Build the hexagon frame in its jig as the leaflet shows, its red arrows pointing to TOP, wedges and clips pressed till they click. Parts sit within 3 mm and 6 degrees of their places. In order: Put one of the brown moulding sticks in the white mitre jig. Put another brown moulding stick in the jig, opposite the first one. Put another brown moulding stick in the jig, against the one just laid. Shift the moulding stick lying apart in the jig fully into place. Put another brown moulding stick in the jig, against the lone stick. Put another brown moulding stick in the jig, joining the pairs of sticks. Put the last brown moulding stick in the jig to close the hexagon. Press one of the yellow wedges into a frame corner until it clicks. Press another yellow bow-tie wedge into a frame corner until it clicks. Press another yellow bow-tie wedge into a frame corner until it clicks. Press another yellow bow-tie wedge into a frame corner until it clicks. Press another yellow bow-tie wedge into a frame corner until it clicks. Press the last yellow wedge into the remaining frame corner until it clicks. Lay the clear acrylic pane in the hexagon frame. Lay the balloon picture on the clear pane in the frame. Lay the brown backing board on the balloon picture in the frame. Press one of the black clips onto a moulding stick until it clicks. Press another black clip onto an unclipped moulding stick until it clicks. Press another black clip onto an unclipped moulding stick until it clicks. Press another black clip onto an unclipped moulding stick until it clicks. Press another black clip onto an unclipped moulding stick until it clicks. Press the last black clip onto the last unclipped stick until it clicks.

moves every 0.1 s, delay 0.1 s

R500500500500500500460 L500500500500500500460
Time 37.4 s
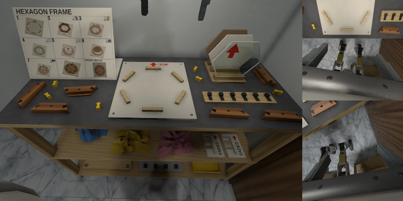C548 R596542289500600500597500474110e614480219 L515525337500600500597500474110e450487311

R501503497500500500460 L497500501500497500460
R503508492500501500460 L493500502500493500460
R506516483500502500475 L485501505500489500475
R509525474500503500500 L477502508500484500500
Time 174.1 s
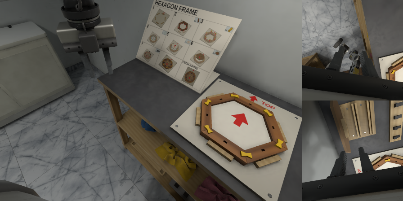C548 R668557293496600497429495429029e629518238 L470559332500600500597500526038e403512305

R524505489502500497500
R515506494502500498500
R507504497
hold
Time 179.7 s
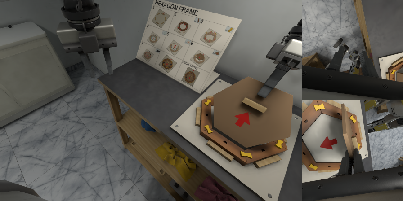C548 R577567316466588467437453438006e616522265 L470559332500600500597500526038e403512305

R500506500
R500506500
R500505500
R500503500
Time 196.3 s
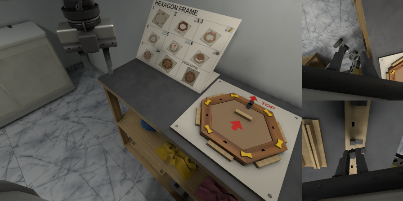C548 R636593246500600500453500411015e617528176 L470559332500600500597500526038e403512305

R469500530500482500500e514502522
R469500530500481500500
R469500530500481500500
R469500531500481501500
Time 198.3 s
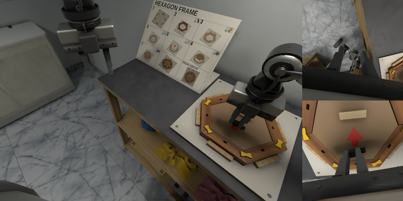C548 R568593313500600500582500443015e620529260 L470560332500600500597500526038e403512305

R471502528501481500500
R474504525501482500500e476498525
R481507518500486500500e481499518
R489508511500490500500e487504511
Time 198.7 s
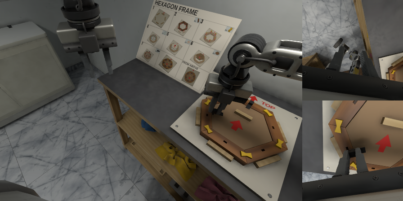C548 R556594325500600500594500467015e608529274 L470559332500600500597500526038e403512305

R495505505501494500500
hold
R500501500500500500500
hold
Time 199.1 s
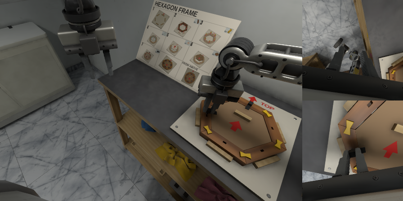C548 R554597327500600500597500474015e605531277 L470560332500600500597500526038e403512305

hold
hold
R500500498
R499500495
R499501494
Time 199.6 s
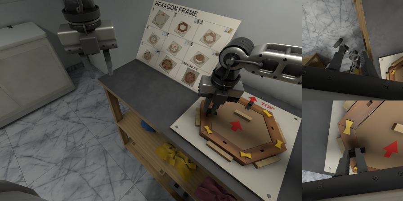C548 R554597327500600500596500474015e605531277 L470560332500600500597500526038e403512305

R500503497
R500505499
R500506500
R500506500
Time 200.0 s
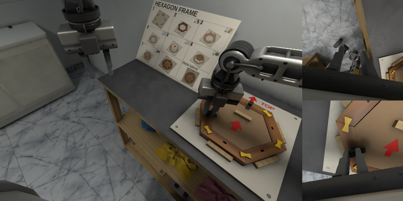C548 R554599325500600500596500474015e606532277 L470560332500600500597500526038e403512305

R500506500
R500506500
R500506500
R500507500
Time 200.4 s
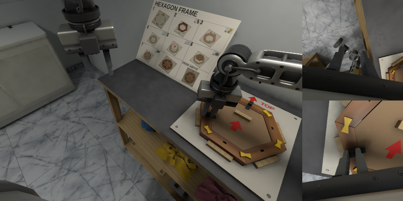C548 R554601325500600500596500474015e605533277 L470560332500600500597500526038e403512305

R500509500
R500511500
hold
R500511499
R500501500
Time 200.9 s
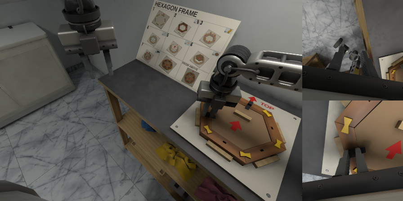C548 R554601326500600500596500474015e605534277 L470560332500600500597500526038e403512306

hold
hold
hold
hold
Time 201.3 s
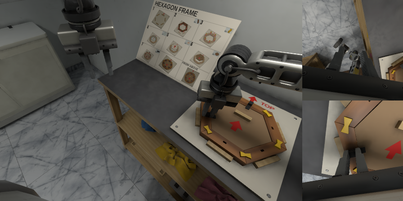C548 R554601326500600500596500474015e605533277 L470560332500600500597500526038e403512305

hold
R500501500500501500511
hold
hold
hold
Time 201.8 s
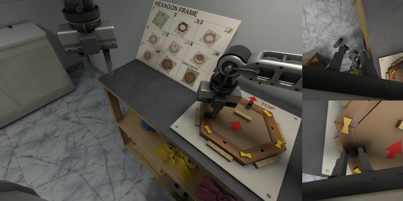C548 R554601325500600500596500473026e605533277 L470560332500600500597500526038e403512305

R500497500
R500492500
R502487498
R504484495499501500500
R511486489499503500503
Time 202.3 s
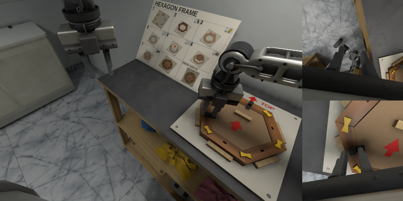C548 R554598325500600500596500473026e606532276 L470560332500600500597500526038e403512305

R522493480500505500500
R531499471500506501500
R536501466500506501500
R537501465500507500500
